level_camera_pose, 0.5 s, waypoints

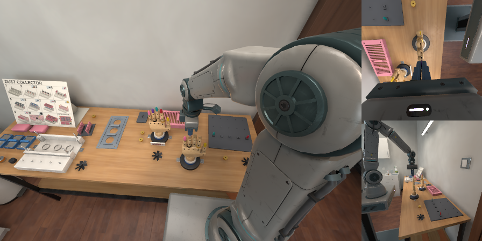R 40 506 384, 0 100 0, -4 0 -100, 2. Base. Camera 785, 0 75 66, 100 0 0
R510626346500600500496500400002 B500500500

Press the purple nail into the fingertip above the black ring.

R510632346500600500496500400000
